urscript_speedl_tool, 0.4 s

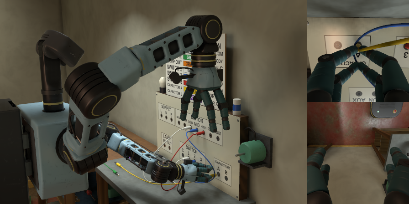R 117 248 956, 0 100 0, -46 0 89, 112, tips 19 -66 131, 19 66 131, -19 66 131, -19 -66 131. L 202 607 1507, 86 22 45, -46 0 89, 1, tips 19 9 130, 19 -8 130, -19 -4 131, -19 6 131. Base. Camera 691, -1 20 98, 100 3 0

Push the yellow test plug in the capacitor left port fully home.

speedl(in_tool([0.001, 0.000, 0.000, 0.00, 0.00, 0.00]), a=5) # right
rq_move(0) # right
set_thumb([0.000, 0.000, 0.000]) # right
set_index([0.000, 0.000, 0.000]) # right
set_middle([0.000, 0.000, 0.000]) # right
set_ring([0.000, 0.000, 0.000]) # right
speedl(in_tool([-0.007, -0.001, 0.030, 0.00, 0.00, 0.00]), a=5) # left
rq_move(255) # left
set_thumb([0.000, 0.000, 0.000]) # left
set_index([0.000, 0.000, 0.000]) # left
set_middle([0.000, 0.000, 0.000]) # left
set_ring([0.000, 0.000, 0.000]) # left
set_base([0.000, 0.000, 0.000])
